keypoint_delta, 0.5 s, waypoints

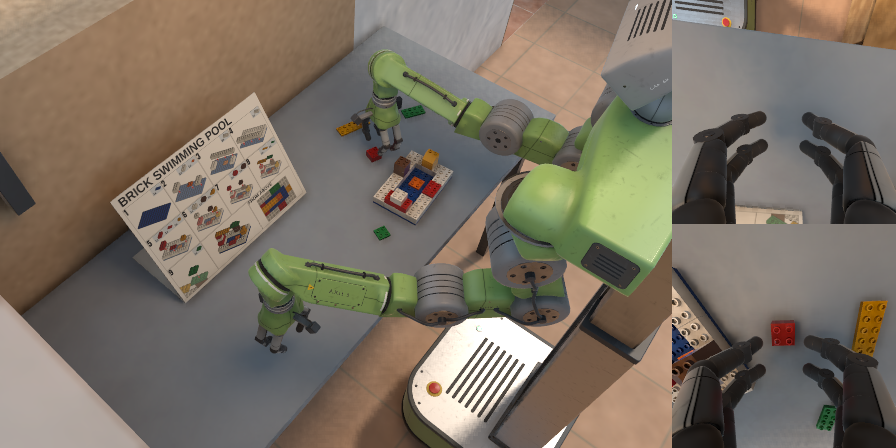R 123 1198 1090, 0 100 0, -50 0 87, 45, tips 19 -31 146, 18 30 146, -18 30 146, -18 -31 147. L -105 1180 528, 0 100 0, -57 0 -82, 39, tips 19 27 147, 18 -28 146, -18 -27 146, -18 27 146. Base. Camera 1249, 0 82 57, 100 0 0

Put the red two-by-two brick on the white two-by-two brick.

R501532500501500495497500503t500500500i500500500m500500500r500500499 L500500500497500497502500504i500500500m500500500r500500500 B500500500
